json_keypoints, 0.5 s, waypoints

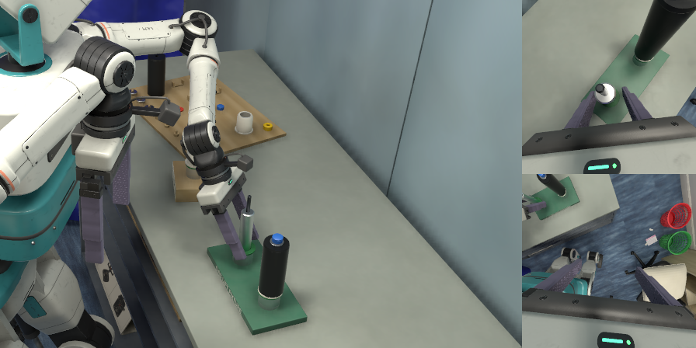R 300 -279 1152, 0 0 -100, 0 -100 0, 128. L 478 122 819, 44 -11 -89, -25 -97 0, 63. Base. Camera 557 -1138 1864, -4 83 -56, 99 12 10
{"right": {"points": [300.0, -279.6, 1271.6, 300.1, -205.4, 1151.7, 300.1, -353.4, 1151.5]}, "left": {"points": [425.3, 135.6, 926.2, 468.2, 82.0, 819.4, 488.5, 162.1, 819.3]}, "base": [0.0, 0.0, 0.000]}

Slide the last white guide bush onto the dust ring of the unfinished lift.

{"right": {"points": [300.2, -279.4, 1271.6, 300.2, -205.3, 1151.6, 300.2, -353.3, 1151.5]}, "left": {"points": [423.0, 158.5, 1095.4, 466.1, 105.7, 988.3, 485.7, 186.0, 988.5]}}
